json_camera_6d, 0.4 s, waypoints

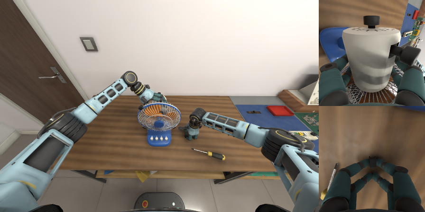R 202 202 719, 0 68 73, -17 -72 67, 11, tips 19 -12 131, 19 15 132, -19 6 130, -19 -6 130. L -3 10 605, 65 62 44, 75 -44 -49, 81, tips 19 47 131, 19 -50 131, -19 -49 131, -19 48 132. Base. Head 0 47. Camera 681, 0 -68 -73
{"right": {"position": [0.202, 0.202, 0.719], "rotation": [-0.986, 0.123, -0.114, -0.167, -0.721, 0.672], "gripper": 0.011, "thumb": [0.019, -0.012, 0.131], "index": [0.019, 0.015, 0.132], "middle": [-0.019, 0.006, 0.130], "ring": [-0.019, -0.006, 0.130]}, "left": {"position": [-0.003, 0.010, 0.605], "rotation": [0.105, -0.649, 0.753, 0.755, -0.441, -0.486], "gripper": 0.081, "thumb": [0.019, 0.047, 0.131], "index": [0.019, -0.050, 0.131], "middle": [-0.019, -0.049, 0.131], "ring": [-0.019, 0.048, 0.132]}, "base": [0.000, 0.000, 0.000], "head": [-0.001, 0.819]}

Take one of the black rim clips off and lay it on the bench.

{"right": {"position": [0.194, 0.176, 0.689], "rotation": [-0.981, 0.020, -0.192, -0.144, -0.738, 0.659], "gripper": 0.036, "thumb": [0.019, -0.026, 0.131], "index": [0.019, 0.026, 0.131], "middle": [-0.019, 0.023, 0.130], "ring": [-0.019, -0.023, 0.130]}, "left": {"position": [-0.004, 0.011, 0.608], "rotation": [0.103, -0.651, 0.752, 0.754, -0.443, -0.486], "gripper": 0.066, "thumb": [0.019, 0.004, 0.121], "index": [0.019, 0.015, 0.109], "middle": [-0.019, 0.016, 0.108], "ring": [-0.019, -0.016, 0.108]}, "base": [0.000, 0.000, 0.000], "head": [-0.002, 0.819]}
